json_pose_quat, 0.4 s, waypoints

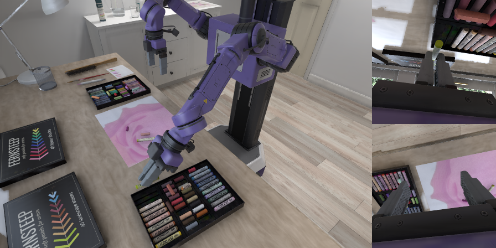R 485 -59 175, 0 0 -100, 0 100 0, 94. L 763 357 72, 67 -6 -74, 10 99 1, 10. Camera 882 728 581, -44 -63 -64, -82 57 0
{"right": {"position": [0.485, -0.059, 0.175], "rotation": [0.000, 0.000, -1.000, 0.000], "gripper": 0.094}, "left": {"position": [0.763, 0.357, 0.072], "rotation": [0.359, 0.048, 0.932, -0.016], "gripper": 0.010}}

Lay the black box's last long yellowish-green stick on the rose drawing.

{"right": {"rotation": [0.000, 0.000, -1.000, -0.001]}, "left": {"position": [0.699, 0.216, 0.062], "rotation": [0.351, 0.156, 0.921, -0.057], "gripper": 0.007}}
